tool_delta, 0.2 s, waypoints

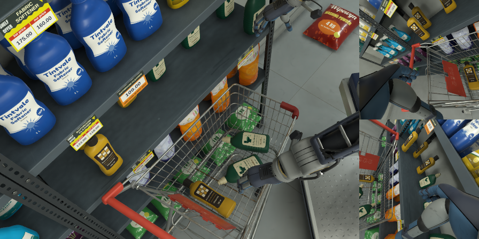R 165 886 790, 0 100 0, -100 0 -3, 81, tips 13 -10 103, 18 89 104, 3 90 105, -11 90 102. L 75 962 326, 0 100 0, 100 0 3, 81, tips 13 10 103, 18 -89 104, 3 -89 105, -11 -90 102. Camera 2085, -13 87 48, 99 15 0

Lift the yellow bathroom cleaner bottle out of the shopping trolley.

hold
